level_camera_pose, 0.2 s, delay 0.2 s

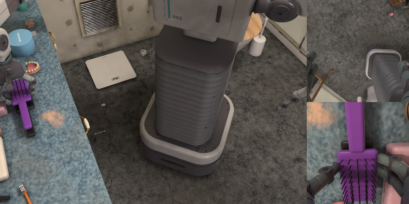R -438 820 662, 0 100 0, -91 0 -41, 58, tips 0 -38 145, 12 38 146, -12 38 146. L 387 622 442, 0 100 0, -93 0 36, 126, tips 0 75 145, 12 -74 147, -12 -74 147. Camera 868, 0 79 61, 100 -1 0
R390705415500600500409500459058t500500500i500500500m500500500 L597655360500600500407500536126t500500500i500500500m500500500

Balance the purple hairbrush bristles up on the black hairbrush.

R391705416500600500409500459065t500496500i500503500m500503500
